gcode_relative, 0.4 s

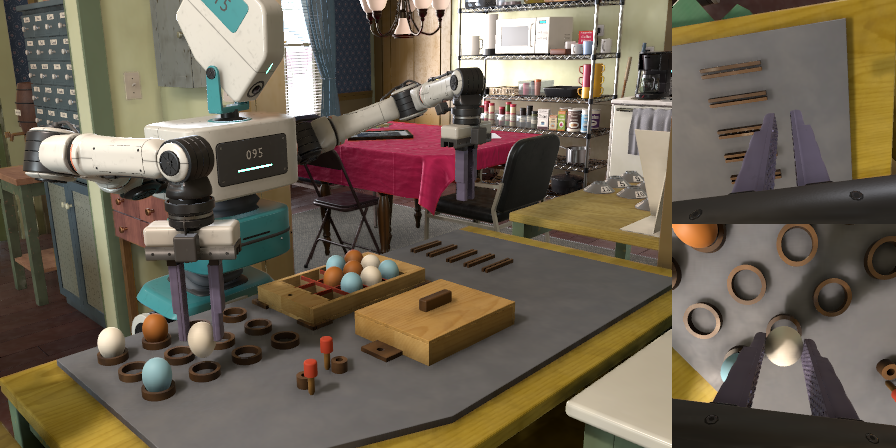R 518 -431 83, 0 0 -100, 77 64 0, 40. L 471 360 137, 0 0 -100, 9 100 0, 16. Base. Camera 1308 -964 494, -66 70 -26, 73 68 -3

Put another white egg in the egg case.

T1 G91 G1 X-20.2 Y65.3 Z34.4 A0.0 B0.0 C0.0 S35.9
